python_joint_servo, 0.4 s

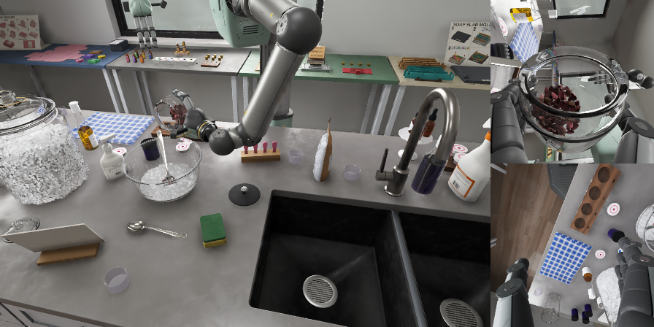R joints 130 18 -104 117 -71 33 100, 410 -29 1296, 0 0 -100, 0 100 0, 126, tips 0 -75 145, 23 74 147, 0 74 147, -23 74 147. L joints 14 92 -80 104 52 59 -115, 367 335 1162, 42 -91 5, -13 -1 99, 101, tips 0 59 146, 23 -58 146, 0 -59 146, -23 -59 147. Torso joints 931. Base. Camera 403 1208 1597, -22 -76 -62, -95 30 -3
right.servo_j([2.261, 0.313, -1.820, 2.047, -1.233, 0.568, 1.749])
right.gripper.move(0.126)
right.move_thumb(0.000, -0.075, 0.145)
right.move_index(0.023, 0.074, 0.147)
right.move_middle(0.000, 0.074, 0.147)
right.move_ring(-0.023, 0.074, 0.147)
left.servo_j([0.238, 1.602, -1.400, 1.818, 0.913, 1.032, -2.006])
left.gripper.move(0.101)
left.move_thumb(0.000, 0.059, 0.146)
left.move_index(0.023, -0.058, 0.146)
left.move_middle(0.000, -0.059, 0.146)
left.move_ring(-0.023, -0.059, 0.147)
torso.move(0.931)
base.move(0.000, 0.000, 0.000)

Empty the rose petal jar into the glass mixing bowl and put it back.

right.servo_j([2.261, 0.311, -1.820, 2.046, -1.234, 0.568, 1.750])
left.servo_j([0.205, 1.452, -1.375, 1.636, 1.233, 1.057, -1.345])
left.gripper.move(0.086)
left.move_thumb(0.000, 0.023, 0.144)
left.move_index(0.023, -0.036, 0.147)
left.move_middle(0.000, -0.037, 0.147)
left.move_ring(-0.023, -0.039, 0.148)
